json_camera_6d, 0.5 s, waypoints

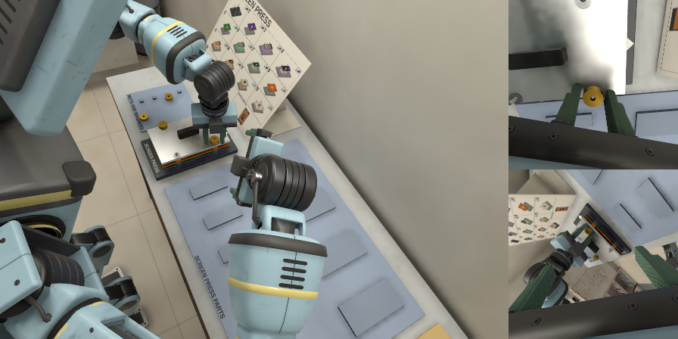R -20 -13 645, -30 -16 94, -26 96 8, 110. L -111 -84 894, -10 54 83, 98 -8 17, 32. Base. Camera 1631, 10 -54 -83
{"right": {"position": [-0.020, -0.013, 0.645], "rotation": [0.918, 0.224, 0.327, -0.263, 0.962, 0.080], "gripper": 0.110}, "left": {"position": [-0.111, -0.084, 0.894], "rotation": [-0.158, -0.838, 0.523, 0.982, -0.077, 0.173], "gripper": 0.032}, "base": [0.000, 0.000, 0.000]}

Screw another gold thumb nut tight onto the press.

{"right": {"position": [-0.020, -0.014, 0.644], "rotation": [0.919, 0.223, 0.326, -0.262, 0.962, 0.082], "gripper": 0.110}, "left": {"position": [-0.110, -0.085, 0.893], "rotation": [-0.266, -0.824, 0.501, 0.959, -0.171, 0.228], "gripper": 0.026}, "base": [0.000, 0.000, 0.000]}
